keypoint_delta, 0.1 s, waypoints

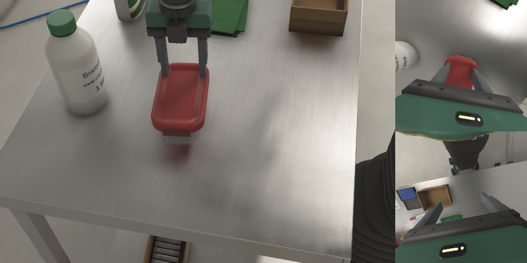R 233 508 810, 0 100 0, -19 0 -98, 110. L -65 669 709, -1 100 0, 100 1 -9, 61. Base. Camera 748, -4 77 64, 100 6 0

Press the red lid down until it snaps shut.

R496500500500500500500500500 L499500501502499498502501498 B500500500
